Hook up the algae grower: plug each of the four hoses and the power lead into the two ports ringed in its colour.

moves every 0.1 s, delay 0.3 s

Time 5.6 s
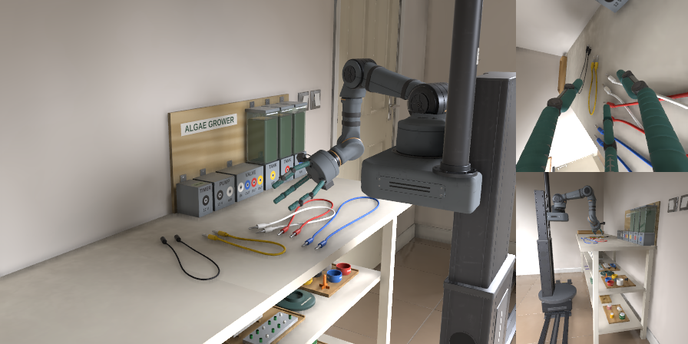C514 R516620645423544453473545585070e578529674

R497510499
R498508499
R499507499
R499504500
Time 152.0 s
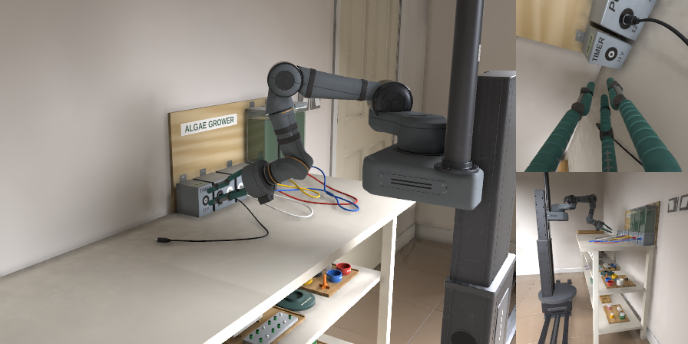C514 R463618638416543534552545572030e515528611

R481511454500491500500
R483511464500493500500
R487511476500495500500
R490511486500497500500
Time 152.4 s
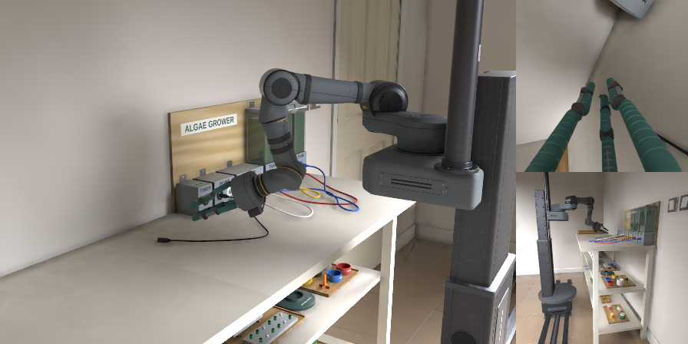C514 R453623614412543519539545580030e511532598

R494508493500498500500
hold
hold
hold
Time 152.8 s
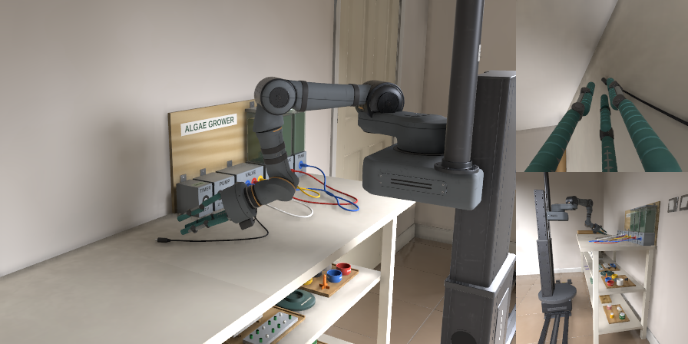C514 R448627605411543514534545583030e509537594

R500500500
R499500500500500499505
R493500501
R486501503500499500500
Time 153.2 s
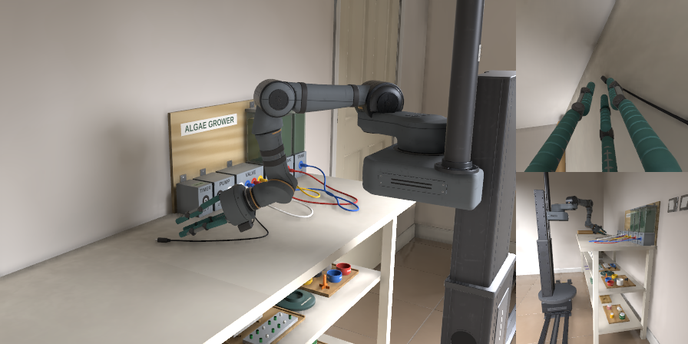C514 R448628604411543513534545583030e509537594

R479505504499498501500
R477508505499498501500
R482510505
R489510502500499500500
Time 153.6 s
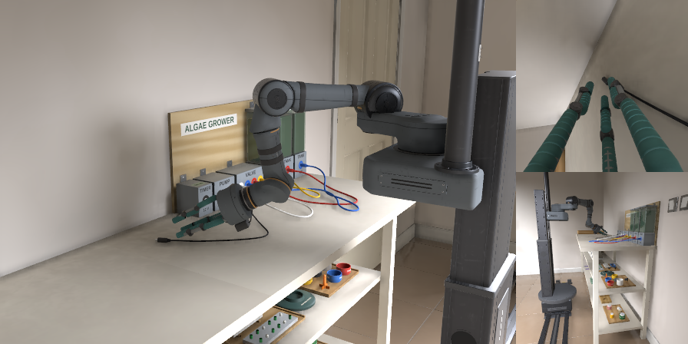C514 R443628605411543513533545583035e507537597

R495509500
R498506501
R500504500
hold
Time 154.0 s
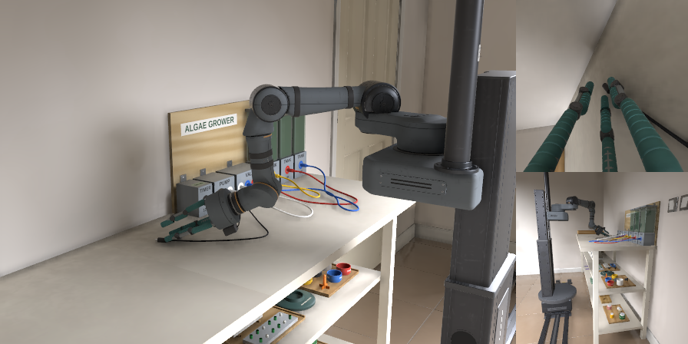C514 R436633607410542511531545583035e505542600

hold
R499504500
R499505500
hold
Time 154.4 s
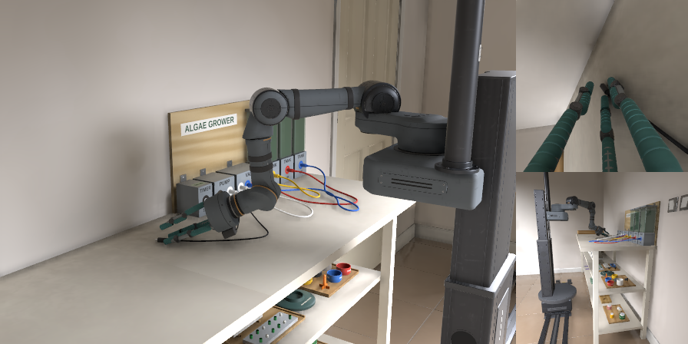C514 R436633607410542511531545584034e505543600

hold
hold
R497503498500500499495
R496501497500500499490
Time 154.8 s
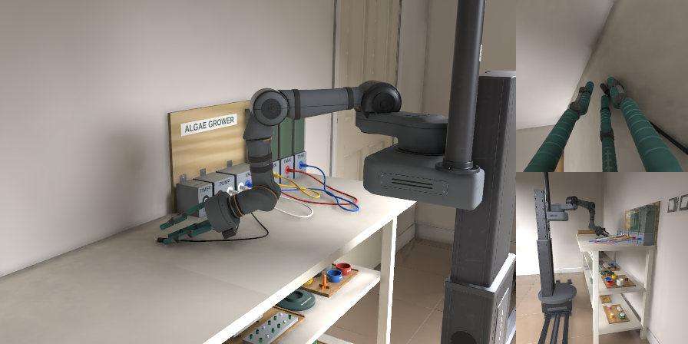C514 R436633607410542511531545584034e505543600

R495503496
R497504499499500500493
R500503500
R500503500500500500478
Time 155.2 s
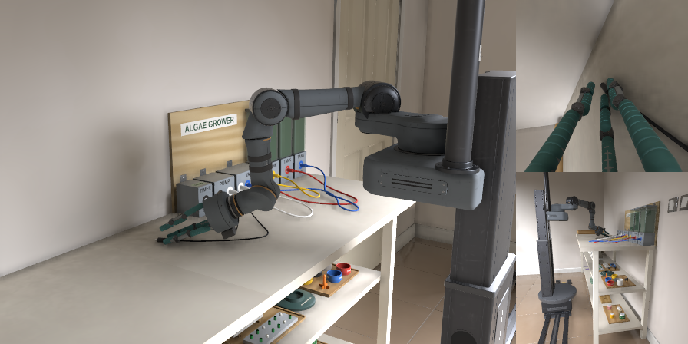C514 R435634606410542511531545584024e505543599

hold
hold
hold
hold
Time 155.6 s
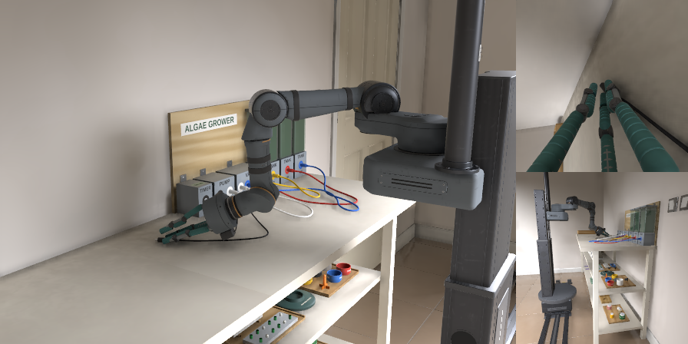C514 R435634606410542511531545584018e505544599

hold
R500500499
R500493499
R502485501500501500500
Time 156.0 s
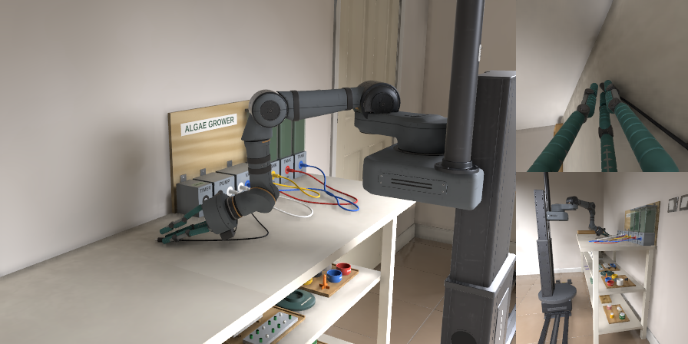C514 R435635606410542511531545584017e505544599

R509479512500504500500
R518478525500507500500
R529482540500510500500
R536489549500513500500
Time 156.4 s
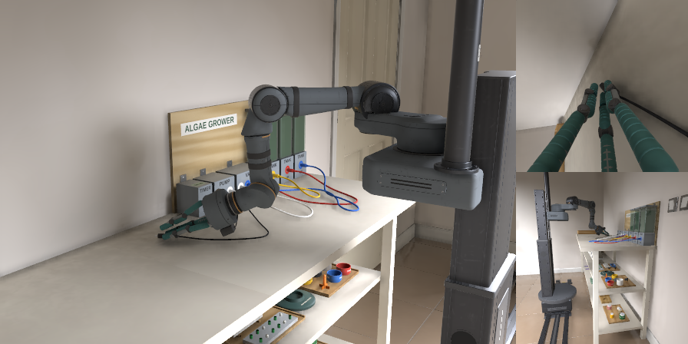C514 R437629608410543513533545583016e506538599

R540493553500515501500
R541496552500517501500
R541498553501517500500
R538499552501515500500
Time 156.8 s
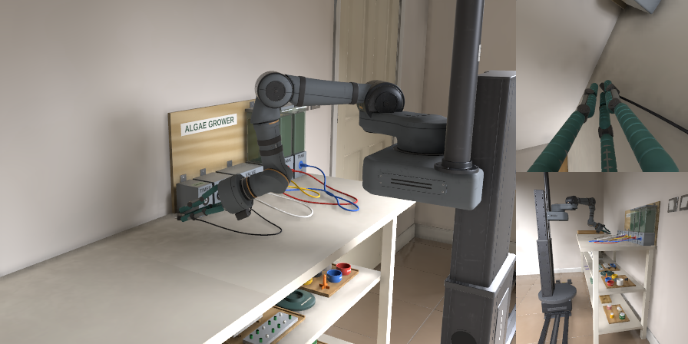C514 R451623627414543528547546575016e510532606

R530501546500512500500
R521502539500509500500
R509503528500506500500
R500504518500504500500
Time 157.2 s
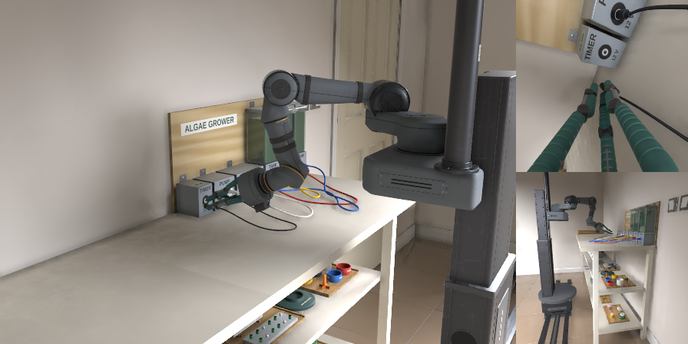C514 R467623649422543546562545564016e514532615

R498503509
hold
R500500500
hold
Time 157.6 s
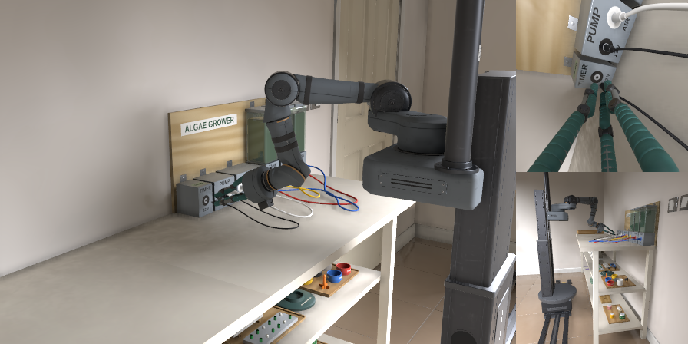C514 R468624657425543551566545560016e515533621

R499500501500501500500
R497499502500503500500
R495498504501504500500
R493499505501503500500
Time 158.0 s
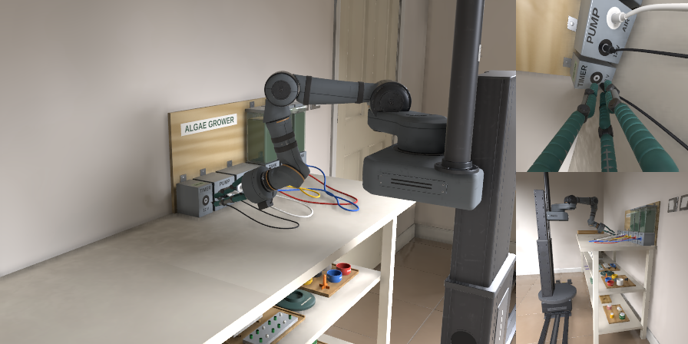C514 R468624658425543551567545559016e515533621

R491500506
R491500506
R492500506
R489499507
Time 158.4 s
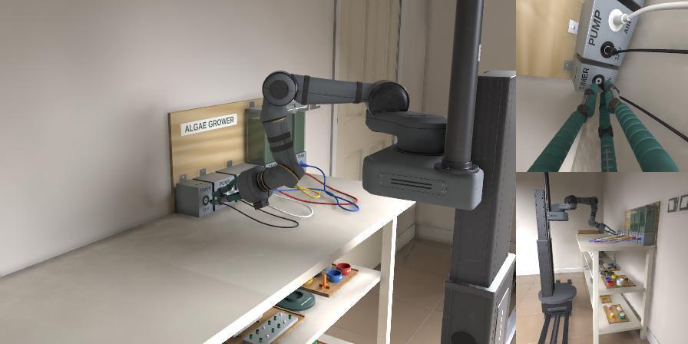C514 R465624660428542554569545557016e513533620

R487498509
R485498510
R483498510
R490498506501500502500
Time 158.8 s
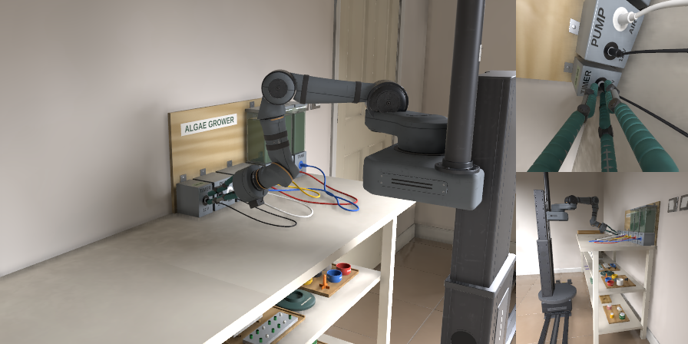C514 R463623662428544554570544556016e513532623

R494499503
R498499501
R501500499
R502500499
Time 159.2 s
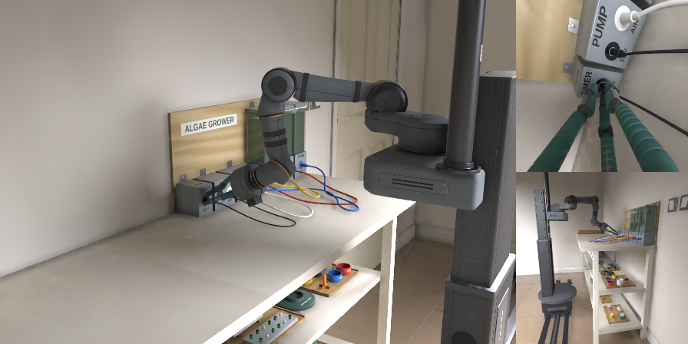C514 R462624662429545554570544556016e513531623

hold
hold
R502500499500500500513
hold
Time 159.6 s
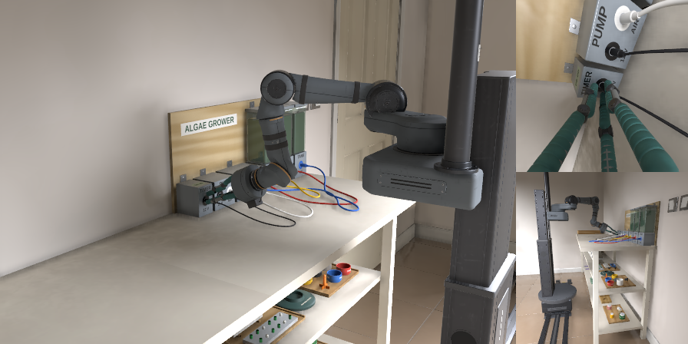C514 R462624662428543554569545557016e513533623

hold
hold
hold
hold
R501497499
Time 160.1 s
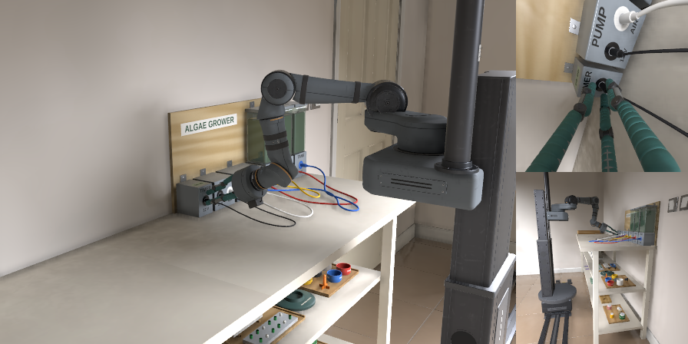C514 R462624662428543554569545557030e513533623

R504491497
R507485494e506484495
R509481493499500499500
R514475490498501497517
